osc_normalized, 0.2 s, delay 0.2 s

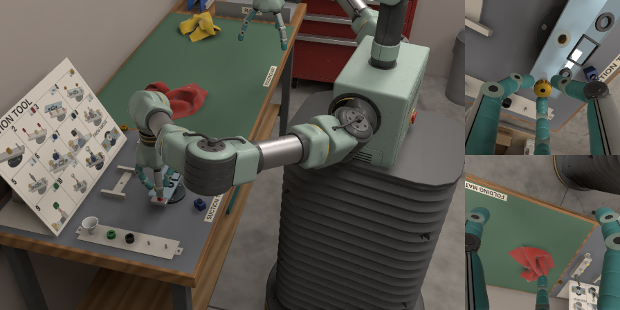R 410 -191 1058, 0 0 -100, 0 100 0, 142, tips 0 -82 147, 71 41 147, -71 41 147. L 455 382 884, 0 0 -100, -35 -94 0, 28, tips 0 21 146, 19 -11 147, -19 -12 146. Base. Camera -160 1190 1784, 35 -70 -63, -90 -45 0

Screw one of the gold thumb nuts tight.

[0.000, 0.000, 0.000, 0.000, 0.000, 0.000, -1.00, 0.000, 0.000, 0.000, 0.000, 0.000, 0.000, 0.000, 0.000, 0.000, -0.004, 0.001, 0.003, -0.001, 0.002, 0.702, 0.59, 0.000, 0.000, 0.000, 0.000, 0.000, 0.000, 0.000, 0.000, 0.000, 0.000, 0.000, 0.000]
